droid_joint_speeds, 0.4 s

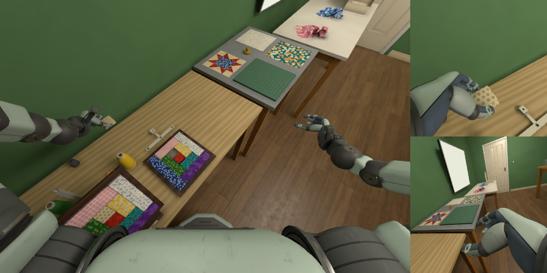R joints 152 67 -25 120 -36 28 -12, 502 -381 254, 68 57 -46, 64 -76 0, 33, tips 13 7 105, 13 70 106, 5 36 62, -8 34 55. L joints 148 30 -22 122 -9 27 21, 500 386 255, 41 -35 -84, -64 -76 1, 26, tips 12 -11 105, 12 -63 105, 6 -37 53, -8 -36 47. Torso joints 810. Base. Head 0 58. Camera 125 -4 749, 53 0 -85, 0 -100 0

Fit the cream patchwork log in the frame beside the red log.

[-0.01, 0.01, 0.02, -0.02, 0.01, -0.01, 0.01, 0.59, 0.000, 0.000, 0.000, 0.000, 0.000, 0.000, 0.000, 0.000, 0.000, 0.000, 0.000, 0.000, -0.01, -0.01, 0.01, 0.00, 0.01, 0.00, 0.02, 0.86, 0.000, 0.000, 0.000, 0.000, 0.000, 0.000, 0.000, 0.000, 0.000, 0.000, 0.000, 0.000, 0.000, 0.010, -0.013, -0.057, 0.00, 0.00]
